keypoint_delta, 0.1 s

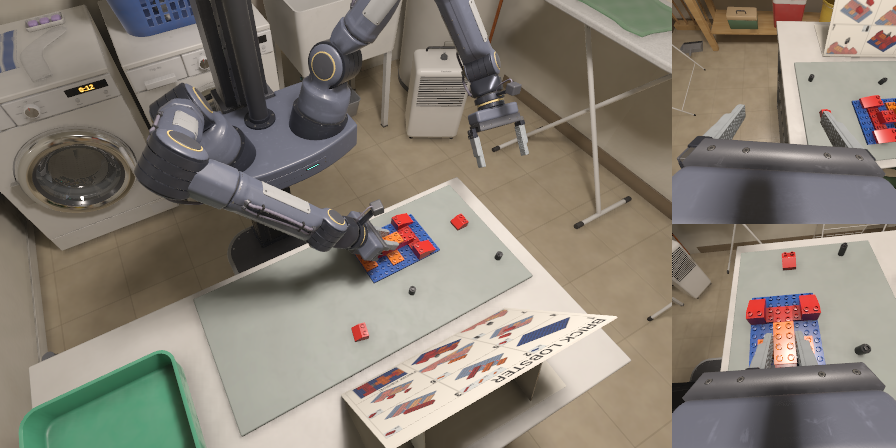R 106 837 558, 65 68 34, 47 0 -88, 31. L 394 745 738, 25 64 -72, -94 0 -33, 110. Base. Camera 1748, -2 81 59, 100 2 0

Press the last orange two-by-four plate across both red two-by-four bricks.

R500503500493500514507500488 L500500500 B500500500
